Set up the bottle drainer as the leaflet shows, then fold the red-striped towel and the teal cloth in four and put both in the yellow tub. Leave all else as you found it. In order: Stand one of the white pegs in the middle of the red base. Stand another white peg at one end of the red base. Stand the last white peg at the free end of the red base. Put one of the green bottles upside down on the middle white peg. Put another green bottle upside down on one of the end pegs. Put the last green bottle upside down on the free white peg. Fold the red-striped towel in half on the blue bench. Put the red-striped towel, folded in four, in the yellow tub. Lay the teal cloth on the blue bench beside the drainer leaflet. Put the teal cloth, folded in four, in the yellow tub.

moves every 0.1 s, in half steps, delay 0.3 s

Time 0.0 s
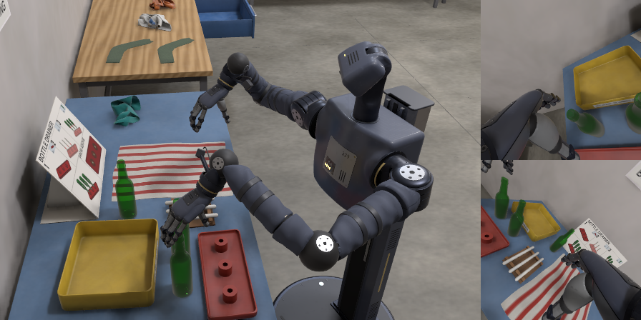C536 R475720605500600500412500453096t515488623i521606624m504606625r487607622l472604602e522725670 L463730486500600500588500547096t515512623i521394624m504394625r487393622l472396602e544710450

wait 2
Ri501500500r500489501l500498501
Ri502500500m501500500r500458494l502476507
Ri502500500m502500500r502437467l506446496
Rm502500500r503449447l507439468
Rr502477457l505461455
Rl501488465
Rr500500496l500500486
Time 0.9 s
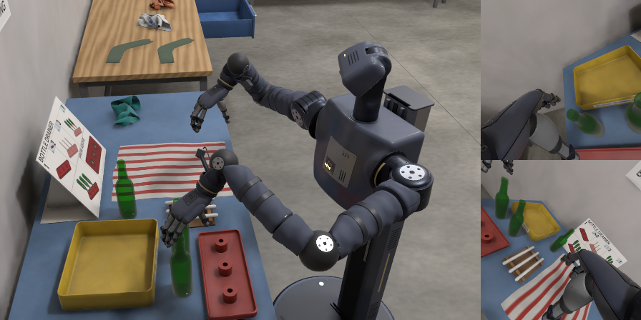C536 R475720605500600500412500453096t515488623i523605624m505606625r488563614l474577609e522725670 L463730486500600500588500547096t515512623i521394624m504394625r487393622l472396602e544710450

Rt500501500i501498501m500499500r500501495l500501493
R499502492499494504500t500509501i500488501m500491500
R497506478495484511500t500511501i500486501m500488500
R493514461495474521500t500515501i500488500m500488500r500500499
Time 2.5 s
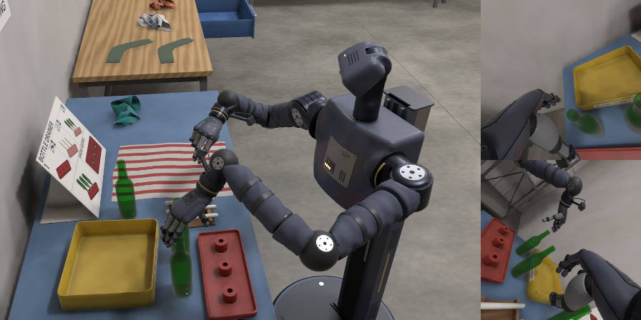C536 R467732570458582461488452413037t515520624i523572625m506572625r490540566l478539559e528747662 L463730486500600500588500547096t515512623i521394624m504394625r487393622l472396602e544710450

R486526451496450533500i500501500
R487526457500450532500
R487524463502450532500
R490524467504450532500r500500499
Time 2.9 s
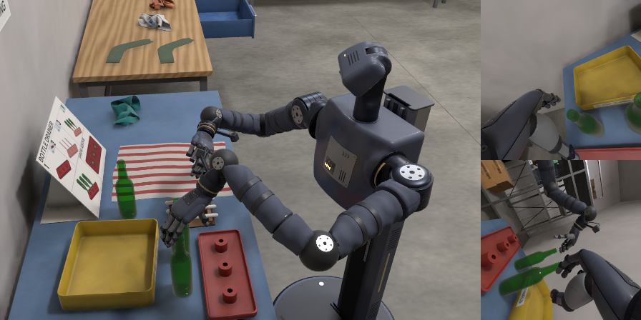C536 R463737556457567440532449420030t515525624i524570625m506570625r490540566l479539559e522753654 L463730486500600500588500547096t515512623i521394624m504394625r487393622l472396602e544710450

R491524473506452532500
R491522479510452533500
R494520483512454535500
R496520486516456534500
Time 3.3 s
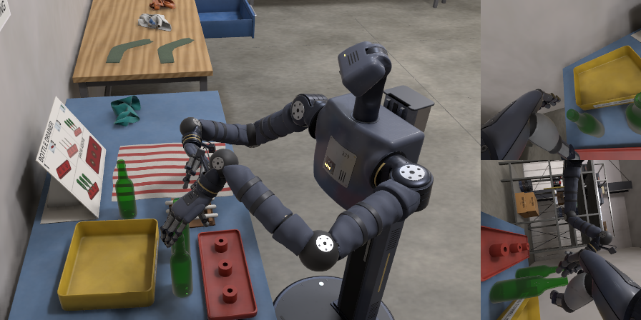C536 R461743547468559425570462440033t515523624i523571625m506571625r490540567l479539560e510756641 L463730486500600500588500547096t515512623i521394624m504394625r487393622l472396602e544710450

R497522492518456534500
R500520498520456534500
R500520504523458536500
R503518508525460535500e467460490
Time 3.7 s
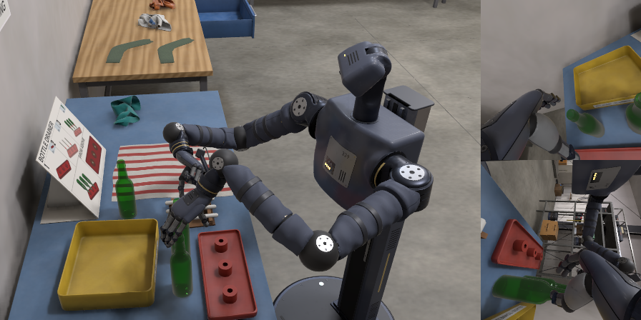C536 R460747543481559421594488468034t515523624i523571625m506571625r490540566l479539560e499752631 L463730486500600500588500547096t515512623i521394624m504394625r487393622l472396602e544710450

R505516511526462535500e467442508
R506516515526462535500e471440512
R508518519528462535500e473438511
R508518519528462535500e477442509
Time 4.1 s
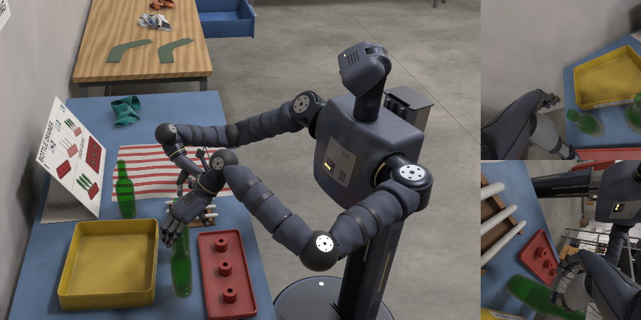C536 R461752543489567426599516501034t515523624i523571625m506571625r490540566l479539560e491745626 L463730486500600500588500547096t515512623i521394624m504394625r487393622l472396602e544710450

R508516519528462535500e480448504
R510518517528462535500e482448504
R510518519528462535500e484452502
R510518519528462533500e486452500
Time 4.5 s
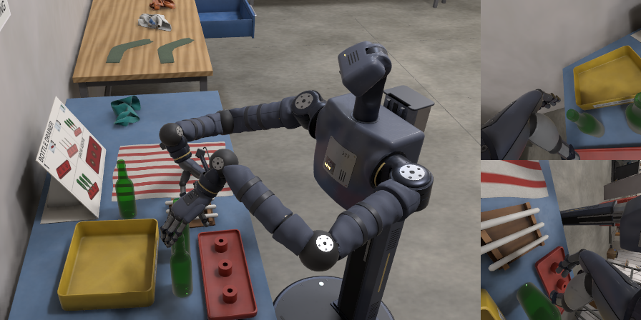C536 R462757548489578439586539534034t515523624i523571625m506571625r490540566l479539560e485731629 L463730486500600500588500547096t515512623i521394624m504394625r487393622l472396602e544710450

R510518519528464533500e488452499
R510518519528464535500e487448494
R510520519528462535500e489452493
R510520519528462535500e489448489
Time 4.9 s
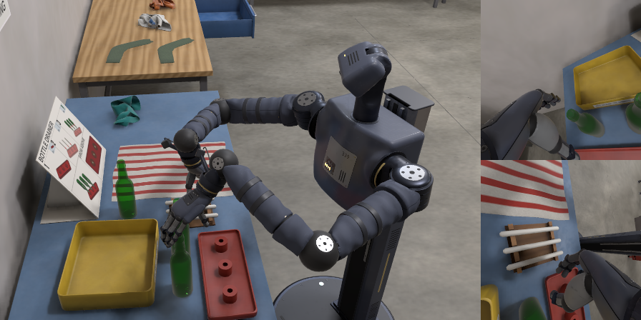C536 R464761552483586452559548565034t515523624i523571625m506571625r490540566l479539560e482721629 L463730486500600500588500547096t515512623i521394624m504394625r487393622l472396602e544710450

R512520519528462535500e488448483
R512520519528462533500e489454473
R512520519528464533500e488454469 Le500496500
R510518517524470529500e490462465
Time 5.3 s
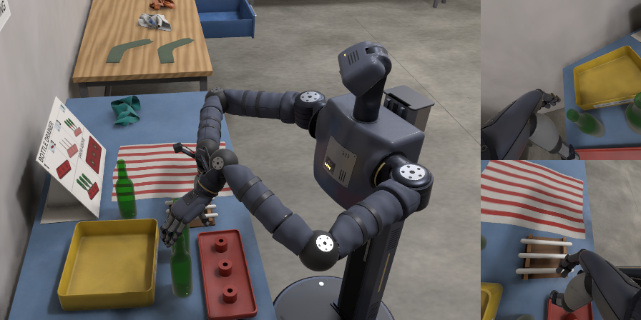C536 R465766557471589464524543587034t515523624i523571625m506571625r490540566l479539560e479709628 L463730486500600500588500547096t515512623i521394624m504394625r487393622l472396602e544710450

R508514513517478522500e493476473
R505508507512486513500
hold
hold
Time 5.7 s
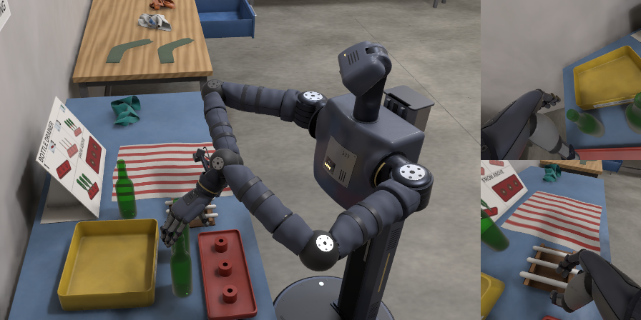C536 R467770561457586472490526596034t515523624i523571625m506571625r490540566l479539560e477700622 L463730486500600500588500547096t515512623i521394624m504394625r487393622l472396602e544710450

R500504502
R500520502
R500538502
R500548500
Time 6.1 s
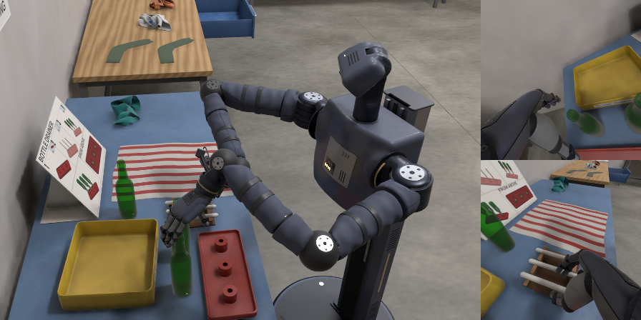C536 R468771562454585473482520596034t515523624i523571625m506571625r490540566l479539560e476698620 L463730486500600500588500547096t515512623i521394624m504394625r487393622l472396602e544710450

R500548500
R502544500
R502538500
R500530502t500503500i500497500m500499501
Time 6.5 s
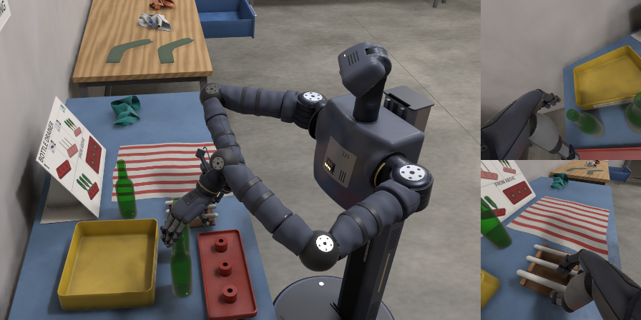C536 R468778563454585474482520596034t515523624i523571625m506571625r490540566l479539560e476702618 L463730486500600500588500547096t515512623i521394624m504394625r487393622l472396602e544710450

Rt500504500i500496500m500500501
R499506504i500496500m500502501
Rt500504500i500496500
Ri500496500
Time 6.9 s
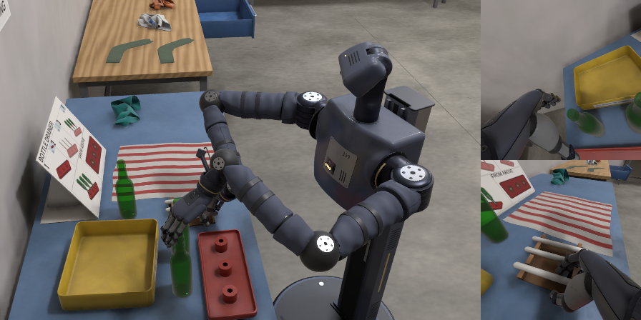C536 R468785562454585474482520596031t515523624i523571625m506568624r490540566l479539560e476706616 L464730486500600500588500547096t515512623i521394624m504394625r487393622l472396602e544710450

Rt500503500i500501500
Rt500503501i500501500
Rt500503501
Rt500504500
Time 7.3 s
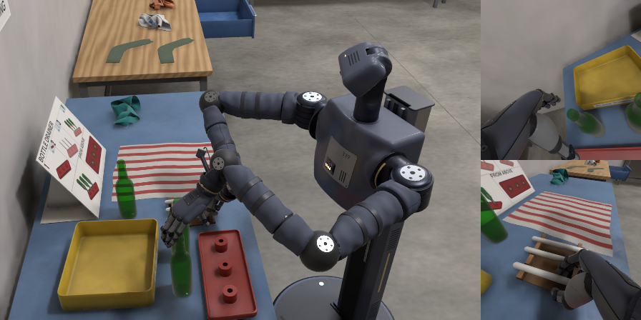C536 R468786562454585474483520597024t515528624i524567625m507566625r490540566l479539560e476706616 L464730486500600500588500547096t515512623i521394624m504394625r487393622l472396602e544710450

Rt500506500
Rt500506500
hold
Rt500505500
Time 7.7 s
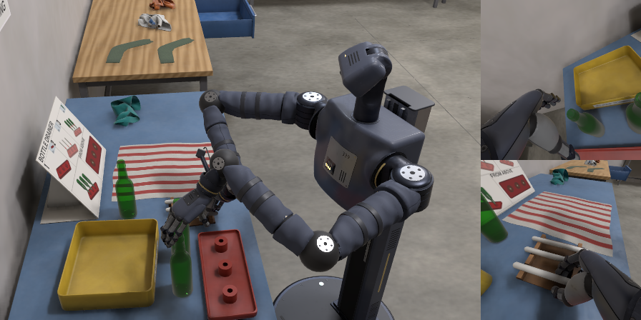C536 R468786562454585475483520597021t515531625i524568625m507567625r490540566l479539560e476706616 L464730486500600500588500547096t515512623i521394624m504394625r487393622l472396602e544710450

Rt499505500
Rt499505500
Rt500503499i500498500m500499500
Rt501507496i500495499m500496499r500500498l500500498
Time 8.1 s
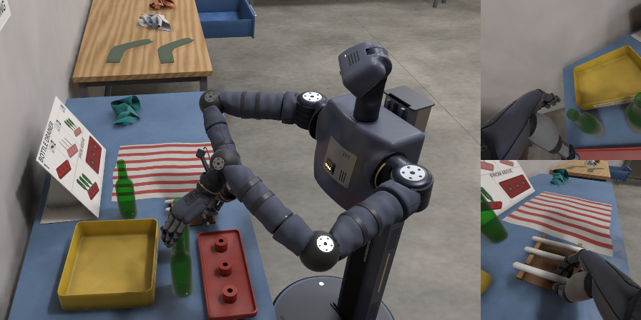C536 R468786562454585475483520597015t516538625i524568625m507567625r490540566l479539560e476706616 L464730486500600500588500547096t515512623i521394624m504394625r487393622l472396602e544710450

Rt502512494i499493498m499494498r500500497l501500497
Rt501513494r500500497
Rt501513495r500500497l501501497
Ri500494499r500500497
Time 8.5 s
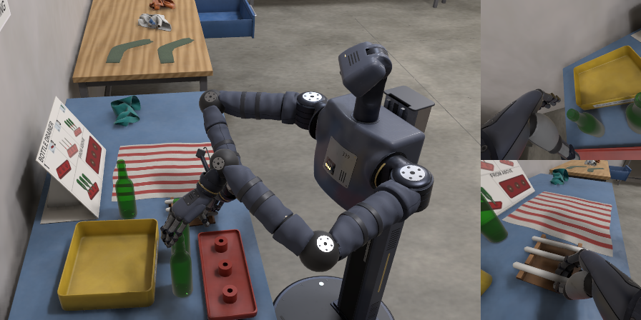C536 R468786563454585474483520597011t515540625i524567625m507566625r490540565l479539559e476706616 L464730486500600500588500547096t515512623i521394624m504394625r487393622l472396602e544710450

Rt501512496l500500498
Rr500500497l500500498
R500498502
R500482502i499494498r500501497l500501498
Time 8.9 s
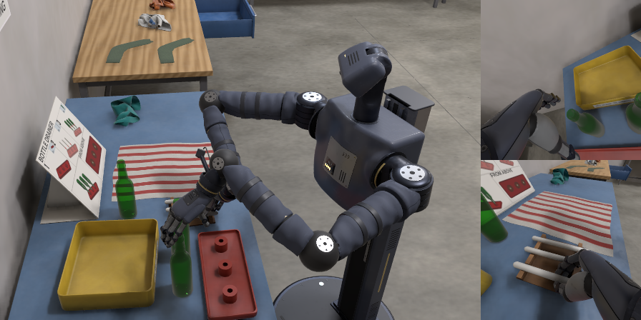C536 R468786563454585474483520596009t515541623i523566625m506565624r490540562l479540555e476706616 L464730486500600500588500547096t515512623i521394624m504394625r487393622l472396602e544710450

R500462502t501510497i499495499l500501498
R504444498496502499500t500507498i499496499m500497499r500501498l500501498
R509434493493508495500r500501499
R522430483486518486500r500501499l500501499
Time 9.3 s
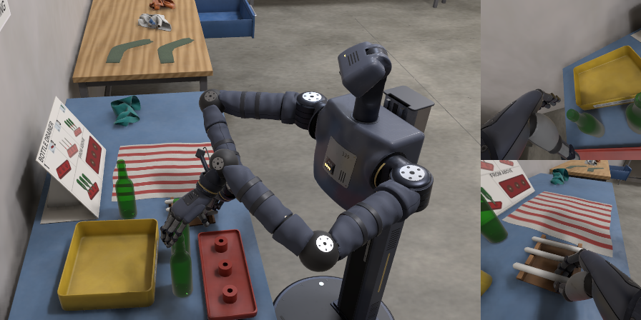C536 R468784563454585474483520596009t515542624i524566625m506565625r490540559l479540553e476706617 L463730486500600500588500547096t515512623i521394624m504394625r487393622l472396602e544710450

R535432475477528477500t501509497i499495499m500496499r500501499
R543434471470534471500t501510496i499494498r499501499
R546434468470538469500t501512495i499493498m500495498r499501499
R546434466470538469500
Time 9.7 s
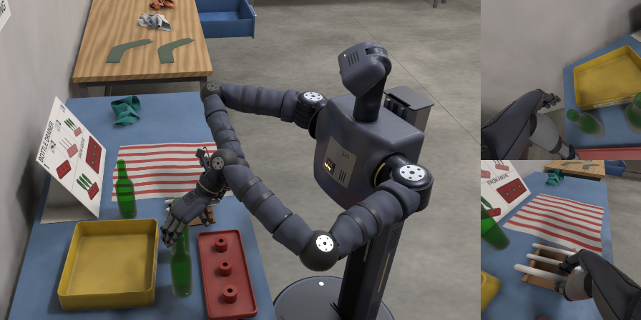C536 R470771561457586472491527596010t515541624i524567625m506565625r490542557l478541551e477699620 L463730486500600500588500547096t515512623i521394624m504394625r487393622l472396602e544710450

R546436464468538470500i499493498m500494498e506480519
R542442465468538470500r500501500e508482517
R538448463468538470500
R533458460468538468500
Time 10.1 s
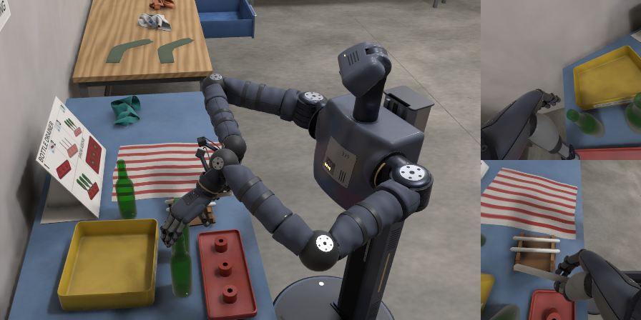C536 R481756554467587463524545586009t515542624i523566625m506565624r490542556l478542551e478695624 L463730486500600500588500547096t515512623i521394624m504394625r487393622l472396602e544710450

R527466456468538468500 L500498500
R520474453468538468500
R516482450468538470500
R510492446468538470500
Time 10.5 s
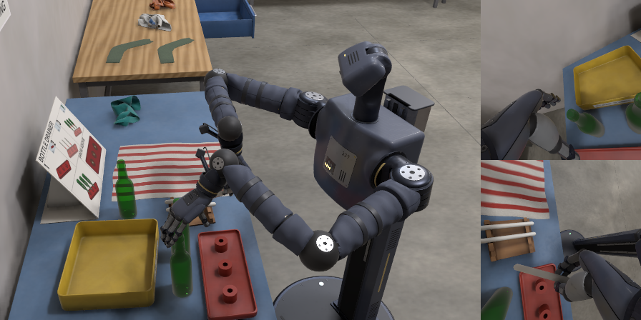C536 R490745546474584451557554562009t515542624i523566625m506564625r490543556l478542551e479693628 L463730486500600500588500547096t515512623i521394624m504394625r487393622l472396602e544710450

R503500443468538468500
R497508440466538468500e503530510
R492516438466538470500e503528510
R492522436468538470500
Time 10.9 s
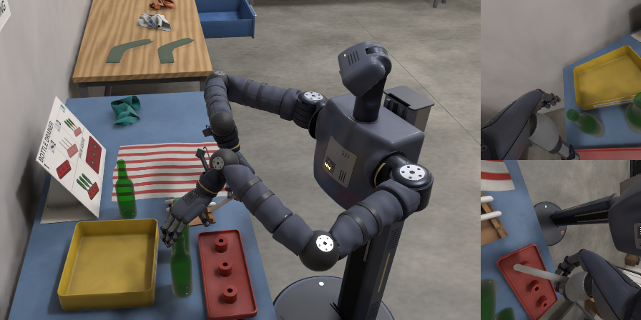C536 R493740534477576440583548529009t515542624i523566625m506564625r490543556l478542551e480697630 L463730486500600500588500547096t515512623i521394624m504394625r487393622l472396602e544710450

R490524435468538470500
R488522435468538470500
R491522441470536471500
R494518452475530479500
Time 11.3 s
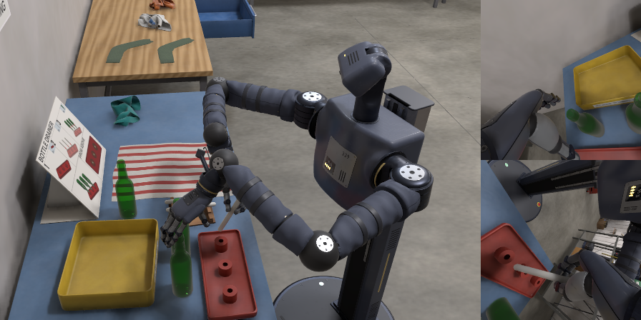C536 R493743520475566429596529494009t515542624i523566625m506564625r490543556l478542551e480704631 L464730486500600500588500547096t515512623i521394624m504394625r487393622l472396602e544710450

R496514464482522484500
R498508482489510491500
R499504494t501509497m500495498
Rt501507498i500495499m500496498
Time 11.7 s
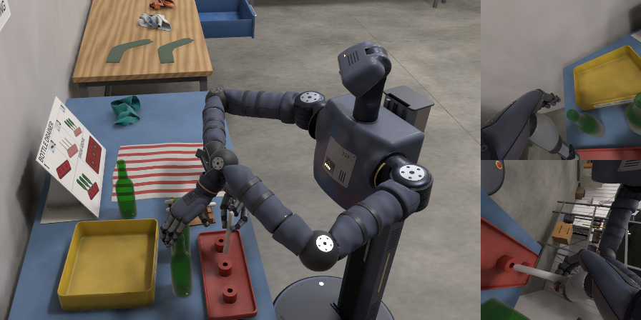C536 R490746508469557424594505466009t515541624i523566625m506564625r490543556l478542551e480712629 L463730486500600500588500547096t515512623i521394624m504394625r487393622l472396602e544710450

hold
R500502500
R500510496504502501500m500497499
R497518494506502503500
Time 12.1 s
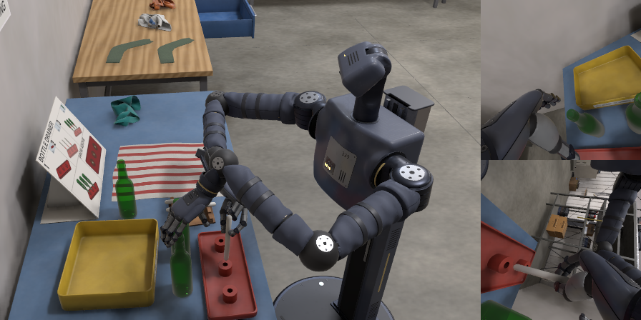C536 R490747505468555423592500461009t515541624i523566625m506564624r490543556l478542551e480714628 L463730486500600500588500547096t515512623i521394624m504394625r487393622l472396602e544710450

R497522494506500501500
R500524498
R502526500502500500500e500504496
R500526500e500504496
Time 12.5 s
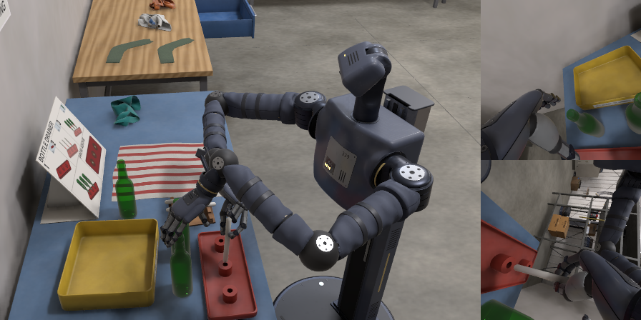C536 R489749504466556424592502461009t515540624i524566625m506564624r490543556l478542551e480714627 L463730486500600500588500547096t515512623i521394624m504394625r487393622l472396602e544710450

R500524500
R500524500
R500524500
R502522500
